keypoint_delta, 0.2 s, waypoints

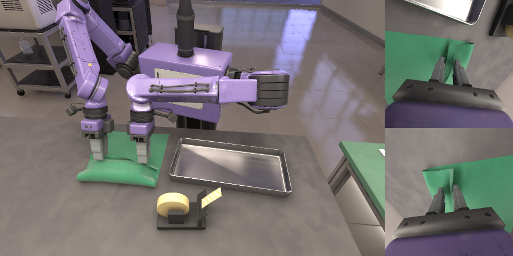R -284 513 474, -3 94 -34, 9 34 94, 24. L -145 513 461, -3 94 -34, -8 -34 -94, 24. Base. Camera 566, 1 65 76, 100 -1 0

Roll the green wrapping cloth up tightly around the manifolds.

R501502506500506513500502514 L501502507501506511501502513 B500500500
